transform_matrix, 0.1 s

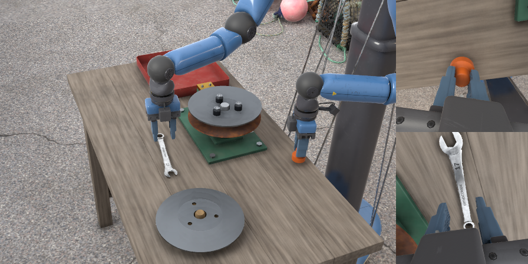R 599 -10 83, 0 0 -100, 99 -15 0, 42. L 228 165 48, 0 1 -100, -33 -94 0, 22. Base. Camera 971 1186 994, -30 -75 -58, -93 37 1
right matrix: 0.148 0.989 -0.004 0.599 0.989 -0.148 0.001 -0.010 0.000 -0.004 -1.000 0.083; gripper: 0.042
left matrix: 0.943 -0.334 -0.001 0.228 -0.334 -0.943 0.005 0.165 -0.003 -0.005 -1.000 0.048; gripper: 0.022
base: 0.000 0.000 0.000

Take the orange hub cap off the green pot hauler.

right matrix: 0.140 0.990 -0.002 0.598 0.990 -0.140 0.001 -0.011 0.001 -0.002 -1.000 0.052
left matrix: 0.943 -0.334 0.000 0.228 -0.334 -0.943 0.005 0.165 -0.001 -0.005 -1.000 0.036; gripper: 0.000
